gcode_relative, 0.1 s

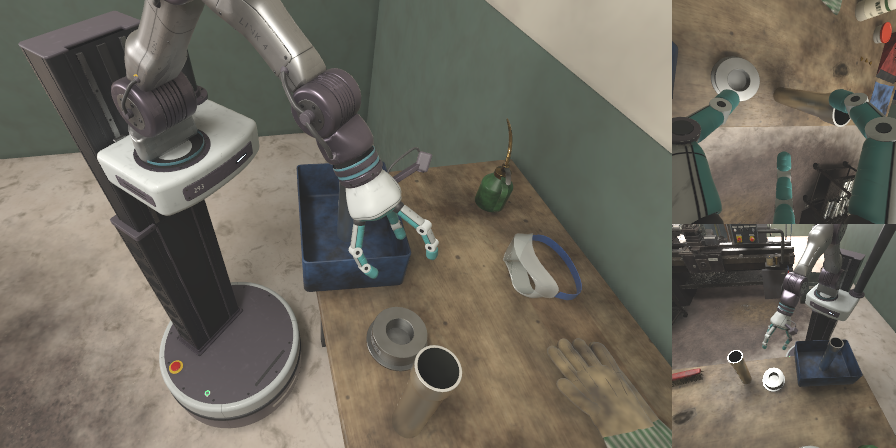R 555 2 289, 57 0 -82, 42 -86 29, 84, tips 0 -49 123, 42 24 123, -42 24 123. Camera 658 -338 724, -35 56 -75, 83 56 3

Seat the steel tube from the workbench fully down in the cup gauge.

G91 G1 X17.0 Y-17.1 Z-1.5 A-0.2 B-0.5 C-1.8 S84.3
